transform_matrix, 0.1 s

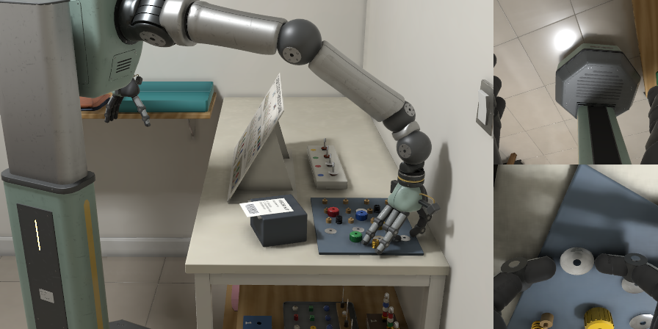R 160 -840 8, 0 0 -100, -82 57 0, 31, tips 0 -25 129, 23 101 131, 0 23 130, -23 102 129. L 454 171 90, 0 0 -100, 0 -100 0, 126, tips 0 76 145, 23 -74 147, 0 -74 147, -23 -74 147. Base. Camera -1171 -1075 721, 83 41 -37, 44 -90 -1
right matrix: -0.573 -0.819 0.002 0.160 -0.819 0.573 -0.002 -0.840 0.000 -0.002 -1.000 0.008; gripper: 0.031; thumb: 0.000 -0.025 0.129; index: 0.023 0.101 0.131; middle: 0.000 0.023 0.130; ring: -0.023 0.102 0.129
left matrix: 1.000 0.001 -0.002 0.454 0.001 -1.000 0.001 0.171 -0.002 -0.001 -1.000 0.090; gripper: 0.126; thumb: 0.000 0.076 0.145; index: 0.023 -0.074 0.147; middle: 0.000 -0.074 0.147; ring: -0.023 -0.074 0.147
base: 0.000 0.000 0.000

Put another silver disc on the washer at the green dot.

right matrix: -0.573 -0.820 0.002 0.160 -0.820 0.573 -0.001 -0.840 0.000 -0.003 -1.000 0.007; gripper: 0.022; thumb: 0.000 -0.020 0.129; index: 0.023 0.103 0.129; middle: 0.000 0.018 0.130
left matrix: 1.000 0.000 -0.002 0.454 0.000 -1.000 0.000 0.170 -0.002 0.000 -1.000 0.090
